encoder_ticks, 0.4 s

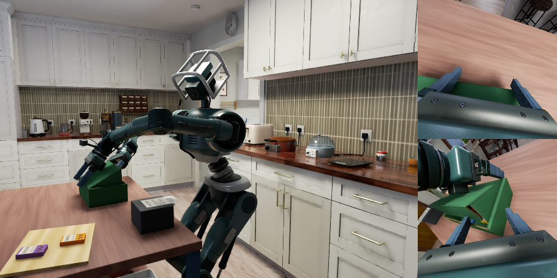R joints 83 59 -102 127 -158 30 86, 476 -90 76, 65 61 -46, 50 -79 -34, 78. L joints 101 7 -110 81 -117 64 86, 604 -17 76, 64 -1 -77, 1 -100 2, 110. Torso joints 312. Base. Camera 717 1204 364, -50 -86 -11, -86 51 0
2995,2719,885,3497,248,2384,3032,78,3197,2130,796,2974,713,2781,3031,110,312,0,0,2048

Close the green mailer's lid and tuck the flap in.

2951,2726,919,3506,237,2399,3025,78,3200,2131,765,3026,601,2781,3129,110,312,0,0,2048
